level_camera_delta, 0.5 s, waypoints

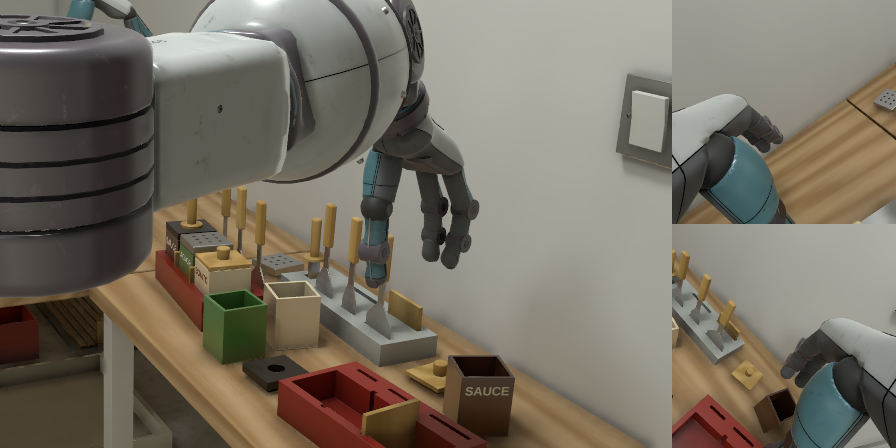R 95 318 966, 1 100 0, 65 -1 76, 83, tips 21 6 153, 30 110 155, 6 110 155. L -354 252 1608, 0 100 0, -90 0 -44, 119, tips 21 14 152, 30 -130 154, 6 -130 154. Base. Camera 516, 2 29 96, 100 -7 0

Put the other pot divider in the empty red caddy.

R515498627500432501501t500500500i500500500m500500500 L500500500500500500500 B500500500
